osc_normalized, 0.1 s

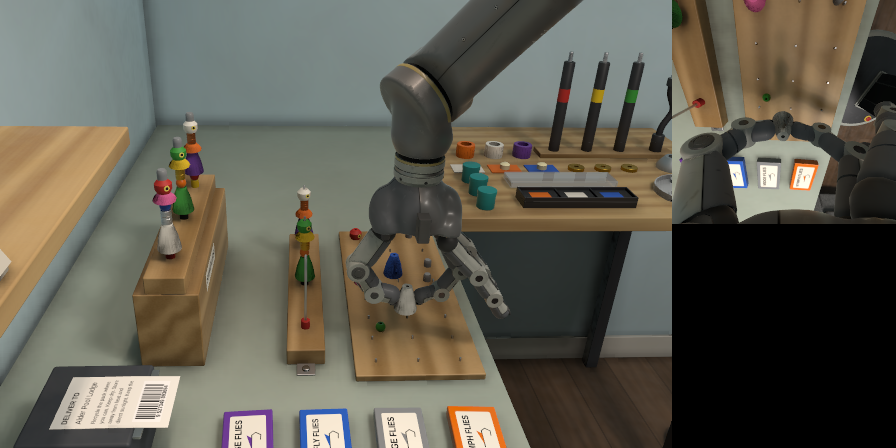R 487 114 62, 0 0 -100, -94 -35 0, 17, tips 0 -22 157, 30 117 163, 0 18 160, -30 116 164. Camera 370 827 538, 26 -85 -45, -95 -30 2

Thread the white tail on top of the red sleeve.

[0.098, 0.028, 0.103, 0.000, 0.000, 0.000, 0.82, 0.000, 0.000, 0.000, 0.000, 0.000, 0.000, 0.000, 0.000, 0.000, 0.000, 0.000, 0.000]
